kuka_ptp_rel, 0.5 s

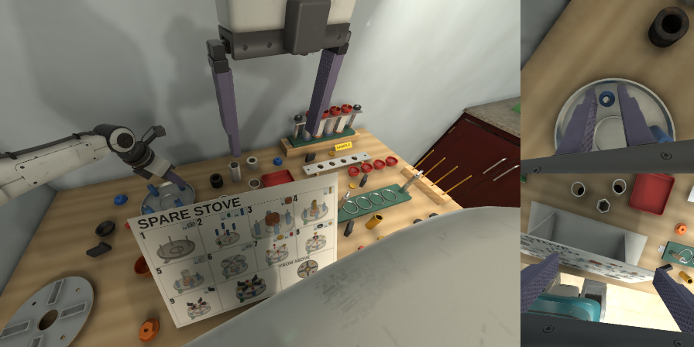R joints 135 40 -98 110 -51 98 -109, 342 -149 1198, 0 0 -100, 0 -100 0, 128. L joints 86 19 -104 62 97 -57 -10, 623 81 875, 19 -24 -95, -79 -62 0, 29. Torso joints 402. Base. Head -24 49. Camera 141 -32 1368, 60 -27 -75, -41 -91 0

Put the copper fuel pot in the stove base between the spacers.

R: PTP_REL {A1 -0.04, A2 7.07, A3 -0.68, A4 6.55, A5 0.53, A6 0.37, A7 3.38}
R: GRIP(88.0)
L: PTP_REL {A1 3.70, A2 1.30, A3 1.83, A4 2.84, A5 0.54, A6 -4.02, A7 1.54}
